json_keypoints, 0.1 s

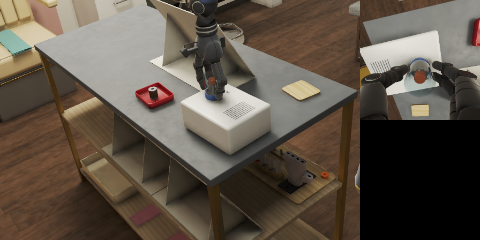R 640 136 134, 0 0 -100, 92 -39 0, 56, tips 0 -40 176, 15 39 178, -15 39 178. Base. Camera -237 979 844, 65 -52 -55, -69 -72 -14
{"arm": {"points": [639.8, 135.7, 253.8, 604.6, 150.7, 133.9, 674.6, 121.4, 133.7], "thumb": [0.0, -39.6, 176.4], "index": [15.2, 38.9, 178.1], "middle": [-15.2, 38.7, 178.2]}, "base": [0.0, 0.0, 0.000]}

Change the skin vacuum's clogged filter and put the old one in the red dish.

{"arm": {"points": [639.8, 135.7, 253.8, 607.0, 149.9, 133.9, 672.2, 122.2, 133.7], "thumb": [0.0, -35.0, 176.4], "index": [15.2, 33.9, 178.1], "middle": [-15.2, 33.2, 178.2]}, "base": [-0.1, 0.0, 0.000]}
